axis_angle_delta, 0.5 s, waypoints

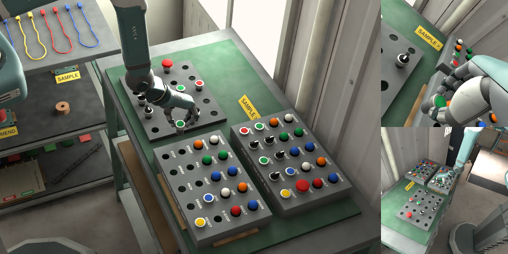R 527 -158 132, 0 0 -100, 93 -36 0, 23, tips 15 28 124, 21 66 125, 4 66 125. Camera -113 -1072 1276, 41 56 -72, 82 -58 2

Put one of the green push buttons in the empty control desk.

position: -2.2 -4.4 -1.6; rotation: -0.02 0.08 -1.00 5.5; gripper: 0.8; thumb: 0.1 0.6 -0.1; index: 0.0 -0.3 -0.1; middle: 0.0 -0.3 -0.1
